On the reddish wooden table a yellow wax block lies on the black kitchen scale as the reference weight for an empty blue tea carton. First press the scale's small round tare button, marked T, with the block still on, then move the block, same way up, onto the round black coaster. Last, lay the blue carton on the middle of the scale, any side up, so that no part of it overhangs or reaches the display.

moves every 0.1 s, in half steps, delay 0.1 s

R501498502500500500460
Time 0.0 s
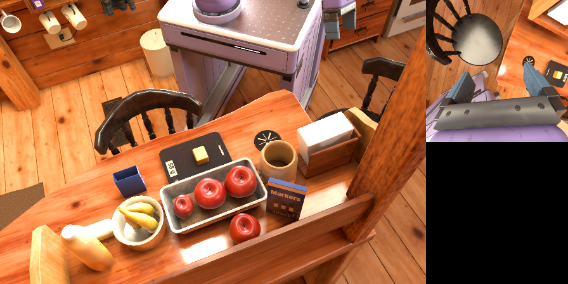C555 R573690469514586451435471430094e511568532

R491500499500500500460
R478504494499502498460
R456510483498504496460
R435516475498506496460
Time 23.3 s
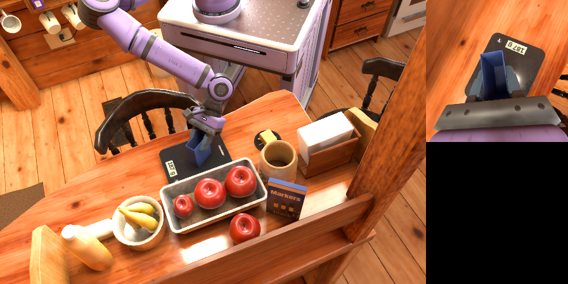C555 R461741409458570443419500559033e399655476

hold
hold
R501498502500500500500
hold
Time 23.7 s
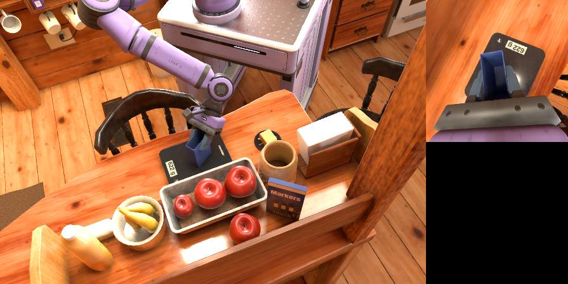C555 R461741409458570443419500559033e399655476

hold
hold
R501498502500500500522
hold
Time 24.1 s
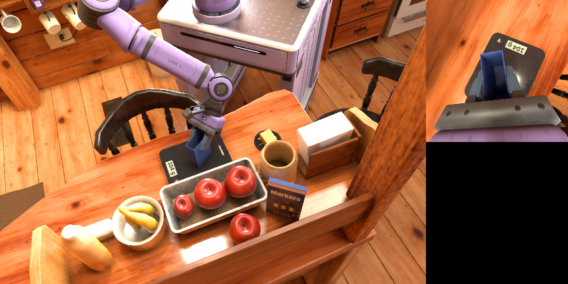C555 R461741409458570443419500559033e399655476

hold
hold
R504494505
R510482513
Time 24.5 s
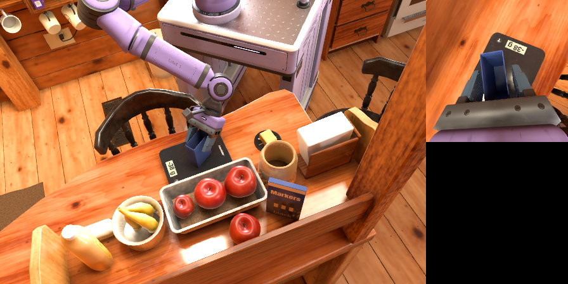C555 R461741409458571443419500559055e399655476

R518466523
R524452531502500499500e501470508
R526436537e503462512
R528424541e505448513
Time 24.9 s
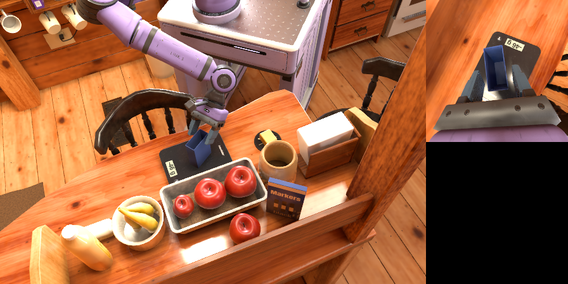C555 R464736412459571443419500559055e400650477

R529422538e508446514
R524438531e507456512
R515456522e506468508
R509472511e502482506
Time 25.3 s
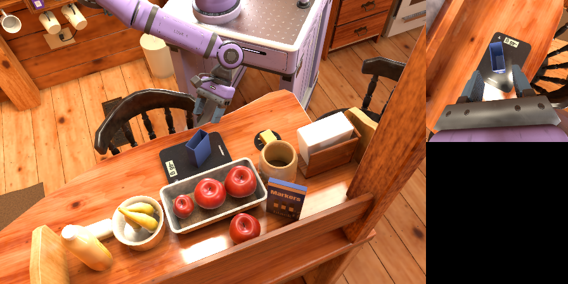C555 R470719421459571443419500558055e401640480

R506484508
R504490505
hold
hold
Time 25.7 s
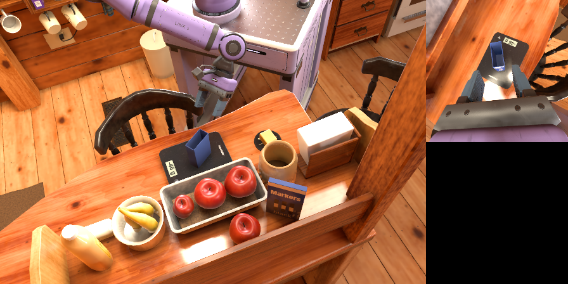C555 R471715423459571443419500559055e401637481

hold
hold
hold
hold
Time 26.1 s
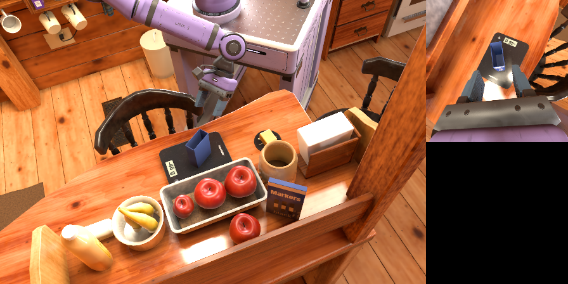C555 R471715423459571443419500559055e402637481

hold
hold
hold
hold
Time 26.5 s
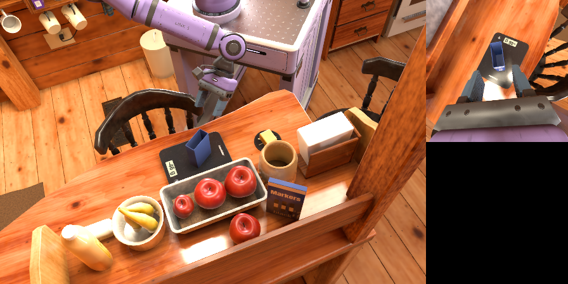C555 R471715423459571443419500559055e402637481

done
